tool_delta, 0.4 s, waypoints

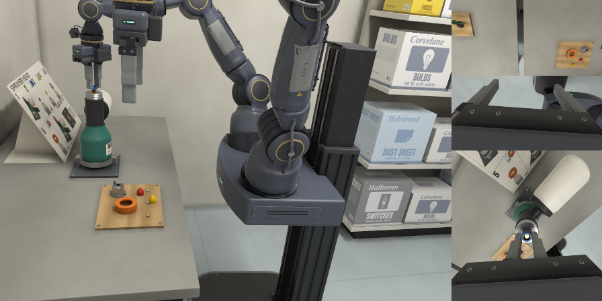R -386 307 1163, 0 100 0, 51 0 86, 20. L -141 160 622, 0 100 0, -12 0 99, 110. Base. Camera 595, 4 39 92, 100 -10 0

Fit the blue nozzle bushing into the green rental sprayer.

R500500512501501500511 L500500500500500500500 B500500500
